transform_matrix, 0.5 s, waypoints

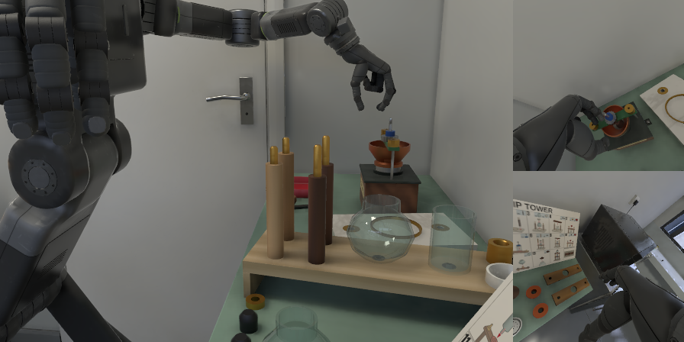R 288 -500 348, 0 0 -100, 50 -87 0, 96, tips 15 -12 123, 21 106 124, 4 106 125, -13 107 122, -28 104 102. L 542 280 251, -2 -1 -100, -99 -16 2, 30, tips 15 -24 124, 23 -69 125, 6 -70 125, -10 -41 66, -22 -39 59. Base. Camera 440 -759 377, -15 95 -26, 99 15 -3
right matrix: 0.865 0.501 -0.003 0.288 0.501 -0.865 0.002 -0.500 -0.001 -0.003 -1.000 0.348; gripper: 0.096; thumb: 0.015 -0.012 0.123; index: 0.021 0.106 0.124; middle: 0.004 0.106 0.125; ring: -0.013 0.107 0.122; little: -0.028 0.104 0.102
left matrix: 0.163 -0.986 -0.019 0.542 -0.987 -0.163 -0.010 0.280 0.007 0.020 -1.000 0.251; gripper: 0.030; thumb: 0.015 -0.024 0.124; index: 0.023 -0.069 0.125; middle: 0.006 -0.070 0.125; ring: -0.010 -0.041 0.066; little: -0.022 -0.039 0.059
base: 0.000 0.000 0.000

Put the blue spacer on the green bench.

right matrix: 0.865 0.501 -0.003 0.288 0.501 -0.865 0.003 -0.501 -0.001 -0.004 -1.000 0.348
left matrix: 0.163 -0.987 -0.004 0.587 -0.987 -0.163 -0.002 0.279 0.002 0.005 -1.000 0.227; gripper: 0.031; index: 0.023 -0.070 0.125; middle: 0.006 -0.069 0.125; little: -0.021 -0.039 0.058
